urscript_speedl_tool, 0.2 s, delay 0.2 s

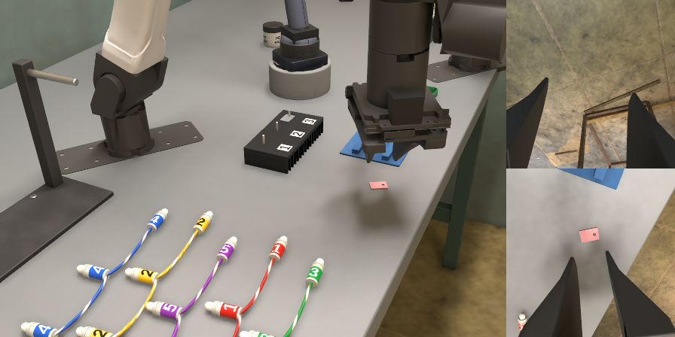R 133 335 572, 3 100 2, 100 -3 2, 28. L 492 260 635, -1 100 -6, 89 3 46, 75. Camera 387, -2 52 85, 100 4 0

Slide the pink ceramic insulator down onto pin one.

speedl(in_tool([0.005, -0.004, 0.036, 0.02, 0.01, 0.03]), a=5) # right
rq_move(159) # right
speedl(in_tool([0.000, 0.000, 0.000, 0.00, 0.00, 0.00]), a=5) # left
rq_move(0) # left
